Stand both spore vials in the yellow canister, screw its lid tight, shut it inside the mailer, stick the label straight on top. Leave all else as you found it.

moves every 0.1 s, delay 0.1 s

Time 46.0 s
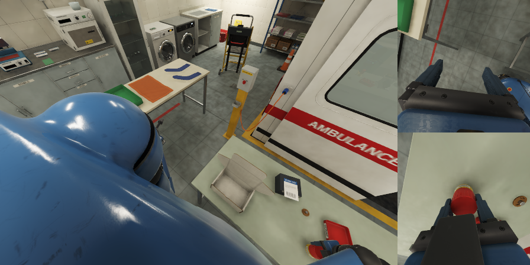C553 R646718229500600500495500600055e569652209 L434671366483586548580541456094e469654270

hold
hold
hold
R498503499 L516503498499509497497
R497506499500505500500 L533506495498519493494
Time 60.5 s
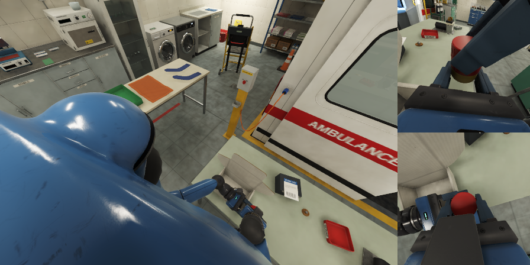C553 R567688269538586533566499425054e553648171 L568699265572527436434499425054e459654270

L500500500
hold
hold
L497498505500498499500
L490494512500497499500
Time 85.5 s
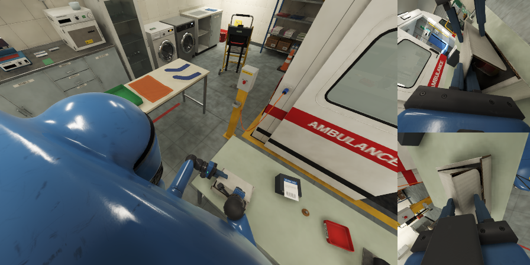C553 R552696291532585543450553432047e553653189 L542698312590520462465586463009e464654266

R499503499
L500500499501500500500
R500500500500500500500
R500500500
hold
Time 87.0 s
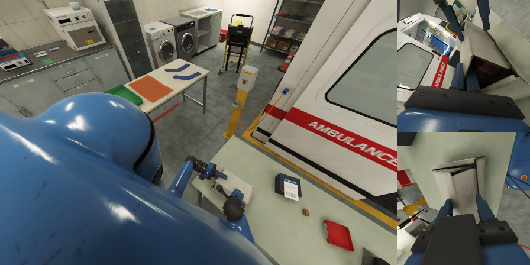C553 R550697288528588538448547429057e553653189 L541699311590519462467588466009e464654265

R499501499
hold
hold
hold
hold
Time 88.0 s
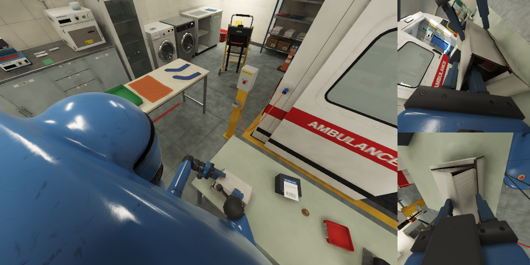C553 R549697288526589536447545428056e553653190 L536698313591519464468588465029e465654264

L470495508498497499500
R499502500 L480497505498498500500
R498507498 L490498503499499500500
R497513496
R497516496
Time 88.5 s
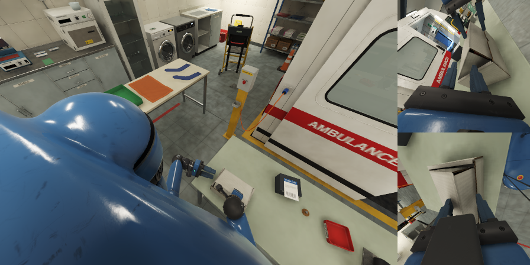C553 R549699288526590536447544428056e553653190 L523696317594517469471587461033e467654262

R497517496
R498517497
R499517497
R499515498
R500512499
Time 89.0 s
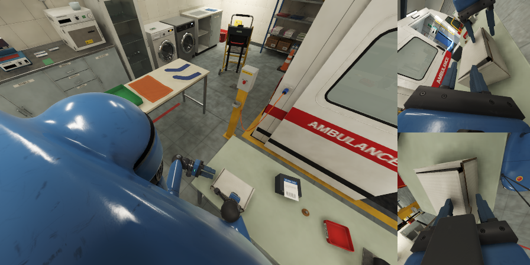C553 R547708286526590536447544427056e554653188 L523696317593517469471587461033e467654262

R500507500
hold
hold
R500502499499500501500
L500500500
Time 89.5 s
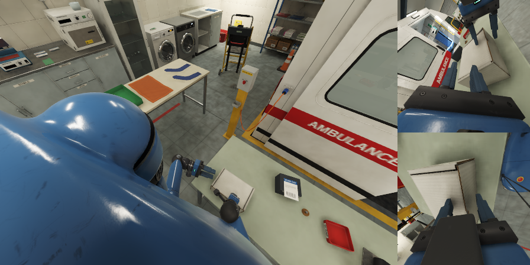C553 R547711286526589536447545428057e554653188 L523696317593517469471587461033e467654262

hold
hold
R498489498 L513500497
R498476495499499500500 L529500495500500502503
R504473493500493499500 L543498492501502505500
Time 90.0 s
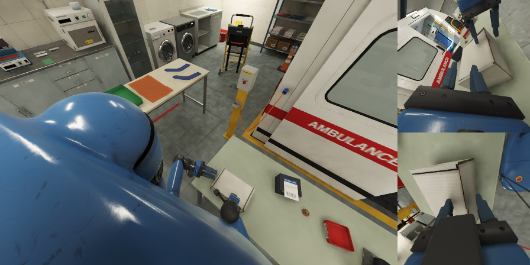C553 R547708285526590536447544427056e554653188 L527696316593517468471587461033e467653262

R511477490500485499500 L551497490501503508500
R519482487500478498500 L549498490502503509500
R525487485500473497500 L543498491503503509500
R526489485500473496500 L542499492504504509500
R522490486500478497500 L547501491506505510500
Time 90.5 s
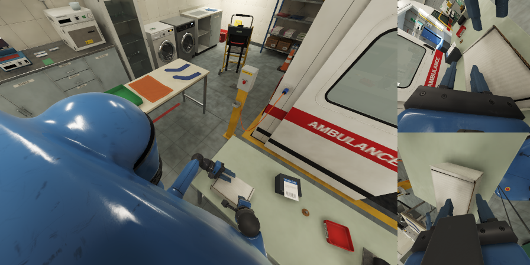C553 R556697278514589543479545413056e552649175 L552695311587532464455583466036e462654265

R517491489500484498500 L553502489509505511504
R510495495500491498500 L556503487512506511500
L557505486514506510500
L558507486516506507500
L557507486516507503500
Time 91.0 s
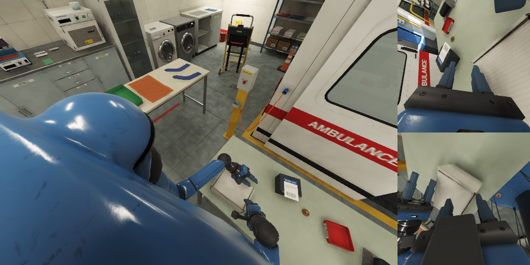C553 R562694274508589545498546411056e543647169 L582698304575556464437577489040e472654277

R500500499 L557506486516507500500
L557506487516506497500
L556505488513506495500
L551505489510505495500
L538506492506503497500
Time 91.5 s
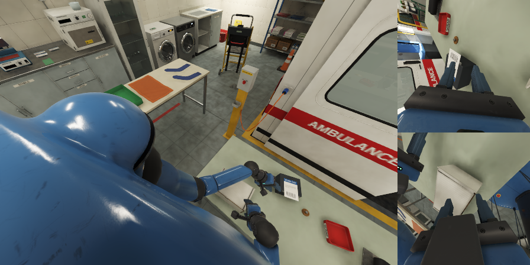C553 R562694274508589545498546411056e543647169 L613701297573562471440578517040e495649285

L524506494
L512503497501500499500
hold
hold
hold
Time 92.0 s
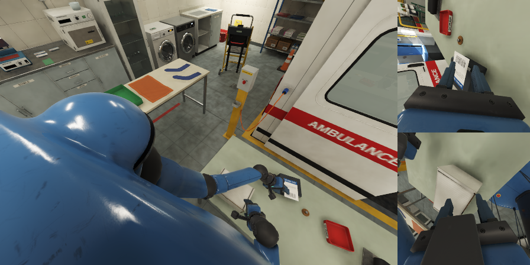C553 R562694274508589545498546411056e543647169 L623703295574562473442579522040e506644287

hold
hold
L509508495500500500497
L517515490
L520516488
L517514490
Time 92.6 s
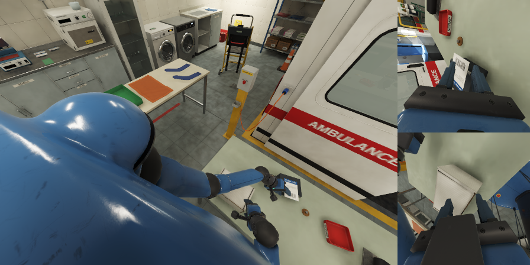C553 R562694274508589545498546411056e543647169 L627707293574561473443579522036e512641287

L510508494
hold
L499500501
L498500501500500500464
hold
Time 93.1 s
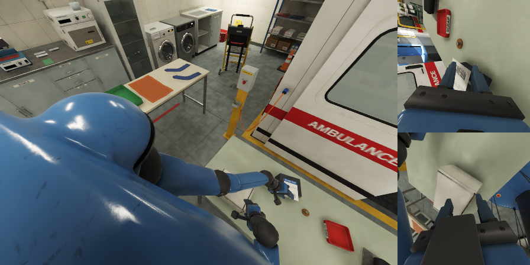C553 R562694274508589545498546411056e543647169 L631711290574562473442579522037e520636288

R500500500
hold
hold
hold
L500504500
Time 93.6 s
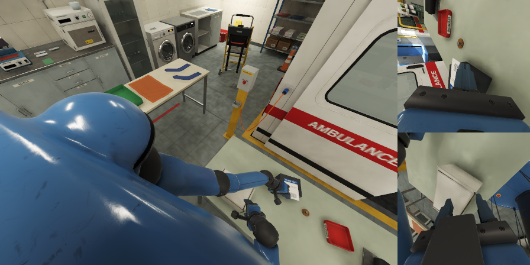C553 R562694274508589545498546411056e544647169 L632710290574561473443579522000e520636288

hold
hold
hold
L499493496
L498481493
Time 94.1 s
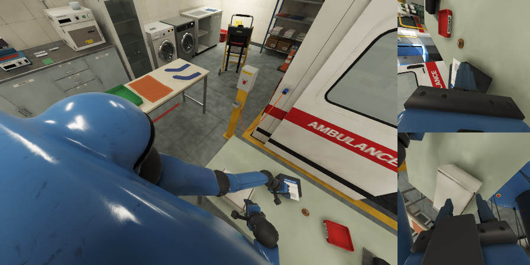C553 R562694274508589545498546411056e544647169 L631710290575561473443579522000e520637288

L498470494
L497466496
L493473499499501500500
L487483503499503499500
L472491510499505498500
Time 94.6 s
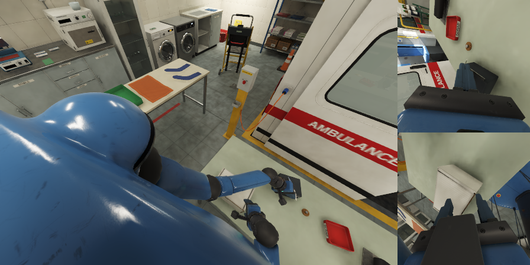C553 R562694274508589545498546411056e543647169 L629696288574562472442579522000e510643285

L456495515498506497500
L445498515498507497500
L440498513498508496500
L438497509498508496500
L438497505498508497500
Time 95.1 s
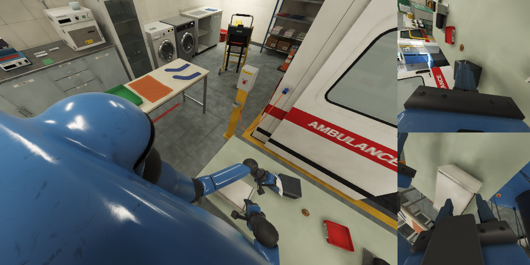C553 R562694274508589545498546411056e543647169 L604693294573557462449582526000e489651284

L438497501498508497500
L438497498498507497500
L438496496499506497500
R500499502500498500476 L438495496499506498500
R499498511500489501500 L440496496499504498500
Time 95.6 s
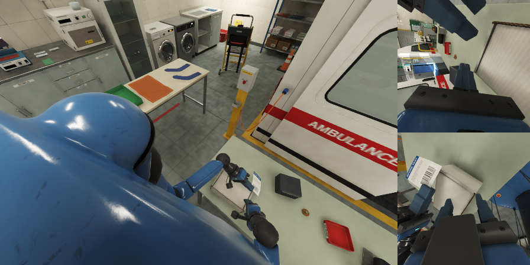C553 R562694274508589545498546411056e543647169 L570691295570552451457586530000e467654273

R498497521500478501460 L445498496499502499500
R497496527499469502460 L458501496
R497496528499463503460 L472503498499501500500
R498496528499460503468 L487503500
R498496527500461503500 L497501500
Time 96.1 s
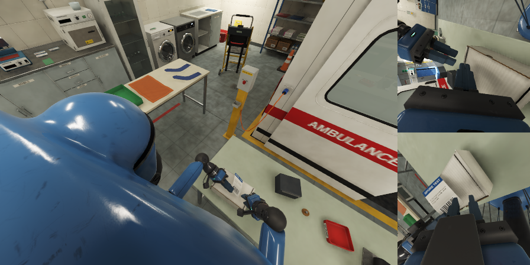C553 R561693285485589543536546418018e543652186 L544690293569550448460587530000e457653260

R498496523500468502500
R499497518500477501500
R499498510500488501500 L499500500
hold
hold
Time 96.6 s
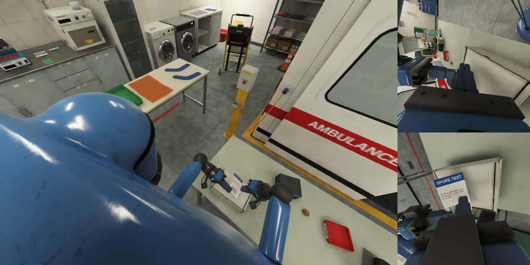C553 R560691296462588529570548447000e551654207 L543690293569550447460587530000e457652258

hold
L498510500500503500500
R500501501 L497520501500505500500
R495509503 L497521502500504500500
R490518506 L496519502501502500500
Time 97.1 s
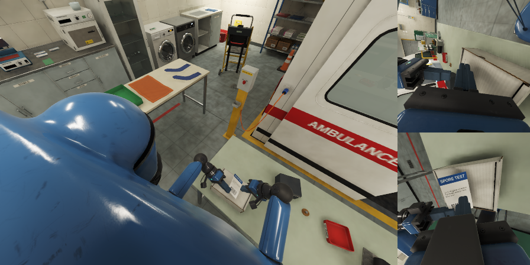C553 R560691297462588529570548447000e551654208 L542695293567550445461587532000e458653261

R488521506 L496517502501501500500
R489520506 L497514501
R491519505 L499508501
R494517504 L500503500
R497514502
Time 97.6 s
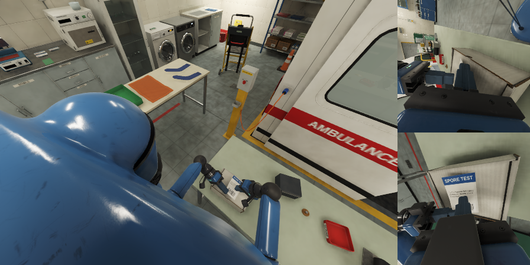C553 R554702300462588529570547446000e551654207 L541703294566550443462587533000e460653263

R499511501
R500506500
hold
hold
L499500500499500500514
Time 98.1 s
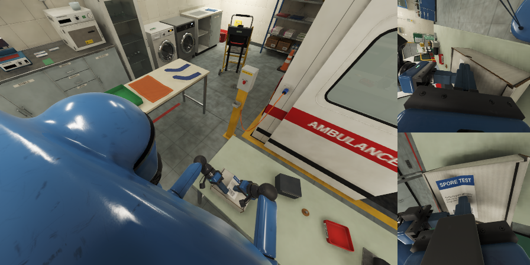C553 R553706301462588529570548447000e551654208 L541703294566550444462586533000e460653263

hold
hold
hold
hold
L499499500
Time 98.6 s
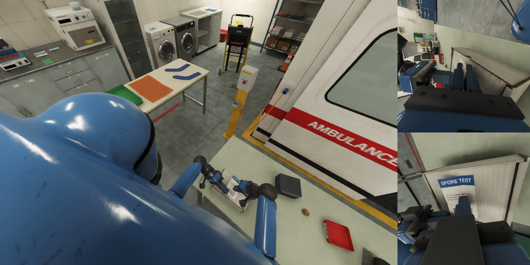C553 R553706300462588529570548447000e551654208 L541703294566550444462587532014e460653263

L495497503
L488495510
L481493516
L476492519
L477493523497497504509
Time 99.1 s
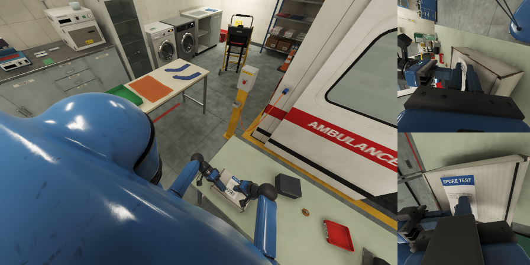C553 R554706301462588529570548447000e551654208 L535701298566550443462587532014e461653262

L481495528491490510500
L487500531483483517532
L493506530476476524500
L496511526473472528540
L496515520473471528536
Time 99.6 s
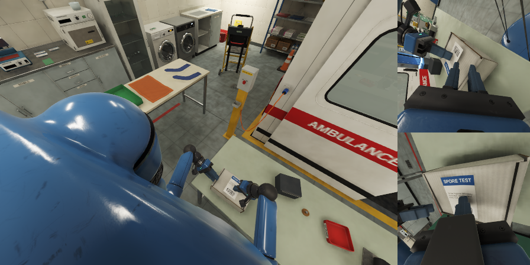C553 R554706300462588529570548447000e551654208 L526700313567553448437578499031e466654268

L496518514472471528540
L496520511472471529530
L498520509474473527520
L502519507478476523500
L506513503485484516500
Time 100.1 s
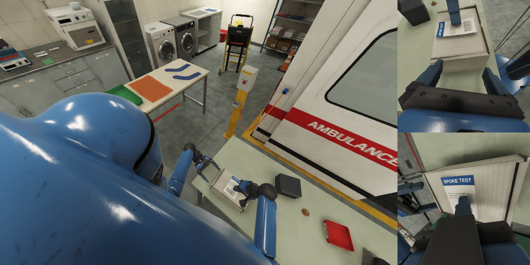C553 R554706300462588529570548447000e551654208 L524710321563562453429520432094e467654274

L510505496493493507500
L509501494
hold
L501500499
hold
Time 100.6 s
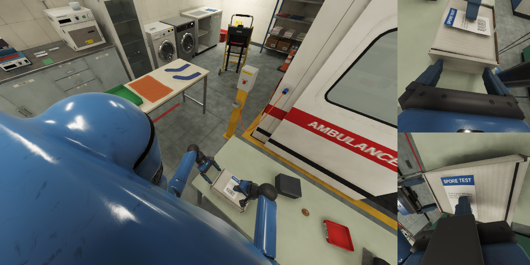C553 R553706301462588529570548447000e551654208 L527714320561564453439500421094e468654275

hold
R500497492
R500492483
R498495474
R496502469
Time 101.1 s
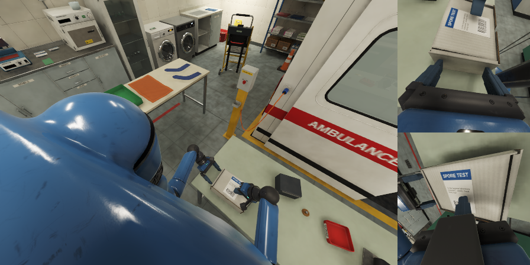C553 R553704295462588529570548446000e549654204 L527714320561564453439500421094e467654274

R496507480
R495507496
R486505510
R476502519
R467503525
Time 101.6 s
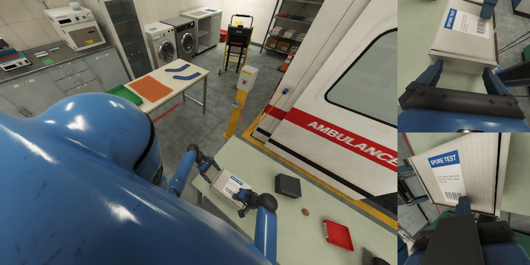C553 R549707291463588529570547446000e547654198 L526713321560565453439500421094e468654275

R468503526
R471503522
R480502517 L502501499500499500500
R506497503
R534492490 L502500499
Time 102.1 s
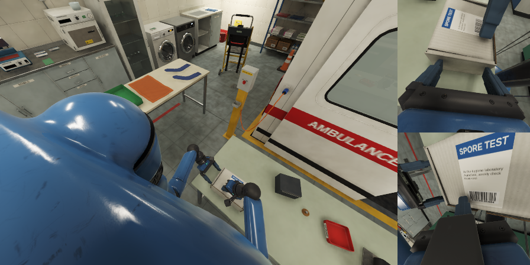C553 R537706301463588529570547446000e550654204 L527714320560564453439500421094e468654275

R549494482
R548501482500500500500
R528506489
R505507499
R488505511
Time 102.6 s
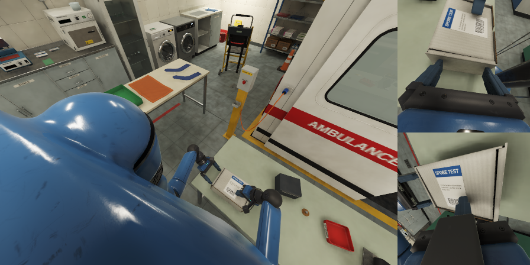C553 R556706294462588529570548446000e549654203 L527714320561564453439500421094e467654274

R476502519
R466502525
R468503525
R472503523
R481502516
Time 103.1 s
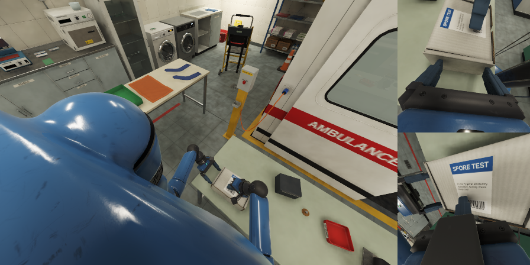C553 R544706304464589529570546446000e550654208 L527714320561565454439500421094e468654274

R507497503
R534492490
R549494482
R548501481
R528506489
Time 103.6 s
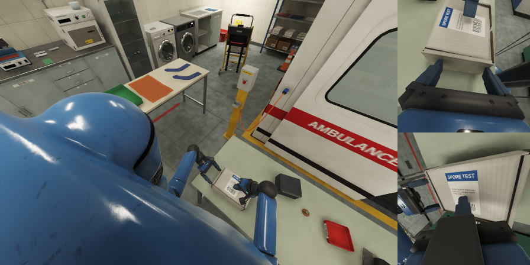C553 R556705301462588529570547446000e551654209 L527714320561564453439500421094e467654274

R506507499
R488504511
R475502519
R466503525
R468503524
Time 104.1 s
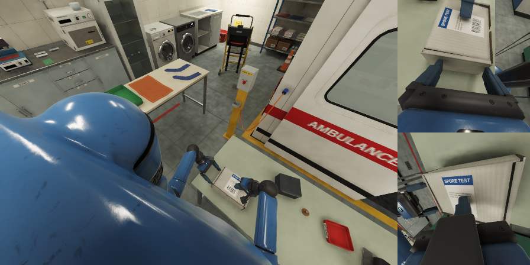C553 R554706305463588529570547446000e552654211 L527713321561564454440500420094e468654275

R471503522
R480502516
R507497503
R535492490
R549494483
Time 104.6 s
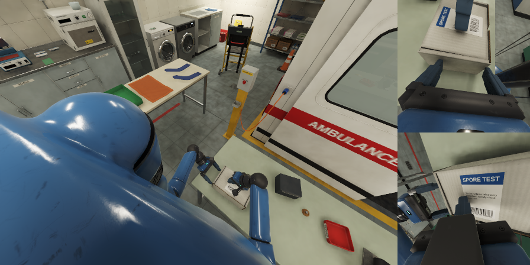C553 R549705311463588528570547446000e552653216 L528714320561564454439500420094e468654274

R548501481
R529506488
R506507499
R487504510
R475502518
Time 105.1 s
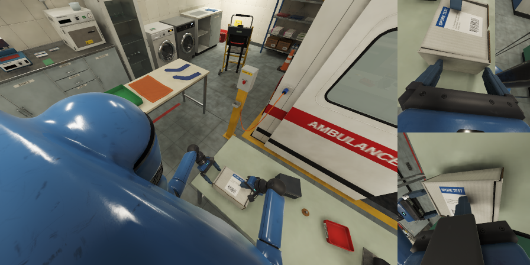C553 R564706306463588529570547446000e554653216 L527714320561565454439500420094e467654275

R469503524
R468503525
R471503521
R476503517
R485503510
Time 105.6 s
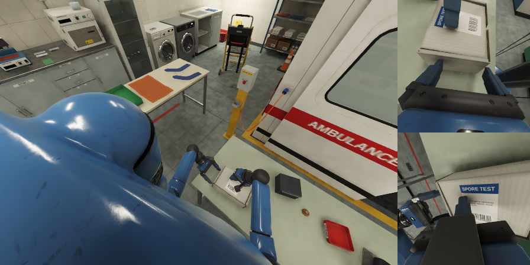C553 R550706317464589529570546446000e554652222 L527714320561565454440500420094e467654274

hold
hold
R498502502
hold
hold
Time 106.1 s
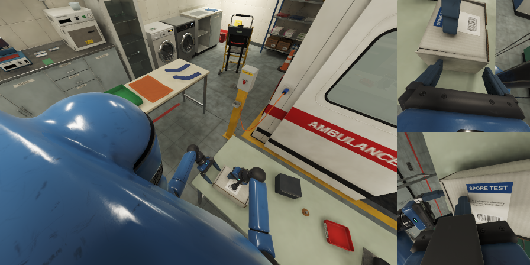C553 R547706319463589529570547446000e553652224 L527714320561564454440500420094e467654274

R499499501 L500499500
R499489501 L493495506
R501477500500500500518 L485490512501501500500
R505472493501503500500 L484485512505501500500
R510474483503506500540 L488482506510501501500
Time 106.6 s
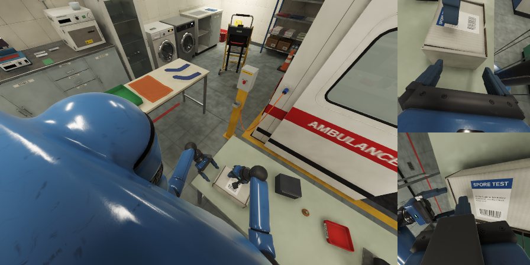C553 R547700318463588529570547446000e553652223 L523710323561565455439501421094e467654274

R518481469505510499540 L497475494519501501500
R526487457506513499540 L506467484527502501500
R530490451506514499540 L509462480531502502500
R530491450506515499538 L508462483530502502500
R528490454506514499500 L506469488523502500500
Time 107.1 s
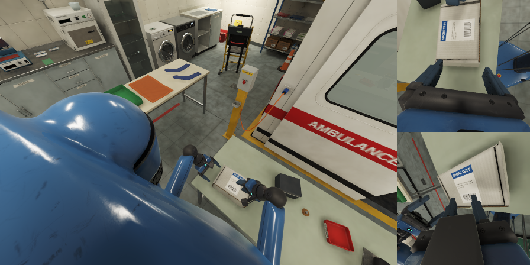C553 R560691298472585545557552437044e548654202 L523694319557581486436533431094e460652256

R525489460505512498500 L503478493514501499500
R519491470503509498500 L501489498506500500500
R513494479502506499500
R508497489
hold
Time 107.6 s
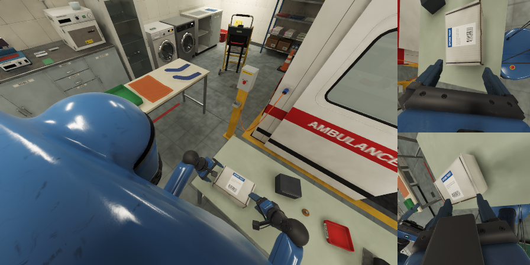C553 R571686280483582555547556431060e536651184 L525686315557582500435545439094e452649246

hold
hold
R499505511498497500473 L501511504494499499500
R499511524497493501460 L502525510487498499500
R499515537495486501460 L502537516478498499500
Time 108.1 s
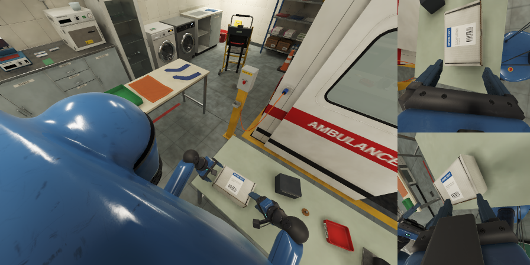C553 R571687284481583553549555432060e537651186 L525689317558581496436542435094e454649249

R499517546493481501460 L501544520471497498500
R499516550492480502460 L500544522471496498500
R498515547492481502471 L500538518474497499500
R498517533494485501500 L503526508480498499500
R498519518496490500500 L507515499487498499500
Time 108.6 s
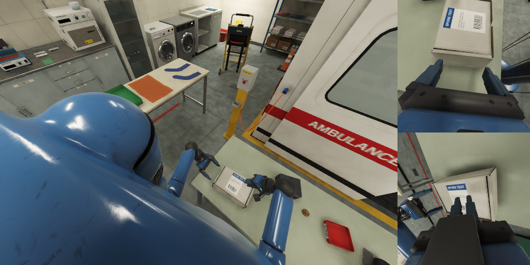C553 R569697307464588532569548446007e554653213 L525711326562568461441507419094e466654271

R497519507 L510506492494499500500
R497517502500499500500 L511501490
R498513500 L507500493
R496509503 L502500498500500500500
R487505510
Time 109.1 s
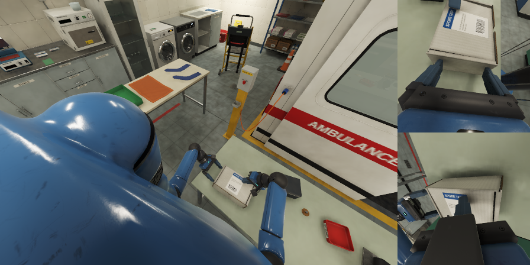C553 R568706312461588527572547449000e558652223 L530714324562565456442500418094e468654278

R476503517
R467503522
R467504522
R470504519
R476503515
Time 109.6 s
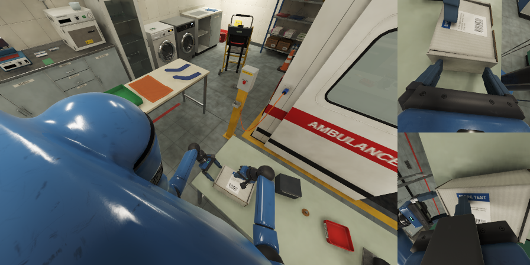C553 R556706321463589527572546449000e557651227 L530714324563565457443500418094e469654277

R484503509
hold
hold
hold
R499502501
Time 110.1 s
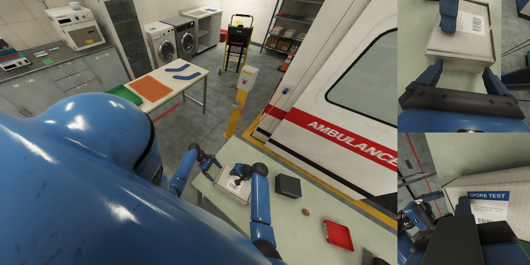C553 R551706324462589527572546449000e556650230 L530714324563564457443500418094e468654277

hold
R499499501 L499499501
R499488501 L492494506
R501476499500500500518 L485489511501501500500
R506472492502503500500 L484485511505501501500
